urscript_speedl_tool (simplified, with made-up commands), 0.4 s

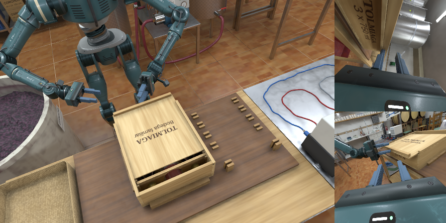R -390 713 704, 98 13 -13, -13 0 -99, 40. L -188 729 688, -27 0 -96, 0 -100 0, 30. Base. Camera 876, -7 77 64, 100 9 0

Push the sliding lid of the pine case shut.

right: speedl(in_tool([0.000, 0.000, 0.000, 0.00, 0.00, 0.00]), a=5)
right: rq_move(163)
left: speedl(in_tool([0.037, 0.002, 0.049, 0.00, 0.00, 0.00]), a=5)
left: rq_move(186)
set_base([0.000, 0.000, 0.000])
